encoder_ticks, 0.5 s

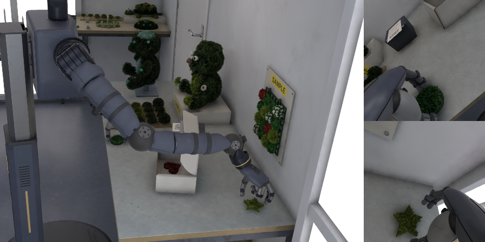R joints 38 43 -26 54 26 -56 41, 626 -558 53, 0 0 -100, 75 -66 0, 71, tips 15 4 125, 24 90 126, 6 90 125, -10 40 66, -21 39 60. L joints -4 27 -60 127 -17 -75 47, 286 36 15, 0 0 -100, -95 31 0, 48, tips 15 -12 125, 24 -76 125, 6 -75 125, -10 -40 63, -21 -39 57. Torso joints 771. Base. Camera -203 -1740 1038, 36 82 -45, 93 -37 7
2476,2536,1755,2666,2338,1416,2516,71,15,4,125,24,90,126,6,90,125,-10,40,66,-21,39,60,1999,2356,1368,3492,1850,1190,2588,48,15,-12,125,24,-76,125,6,-75,125,-10,-40,63,-21,-39,57,771,0,0,2048

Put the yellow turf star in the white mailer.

2489,2490,1748,2572,2294,1471,2548,68,15,5,125,24,89,125,6,88,125,-10,40,66,-21,39,60,1999,2356,1368,3492,1850,1190,2588,33,16,-31,122,23,-65,123,6,-66,123,-9,-40,58,-21,-40,53,771,0,0,2048
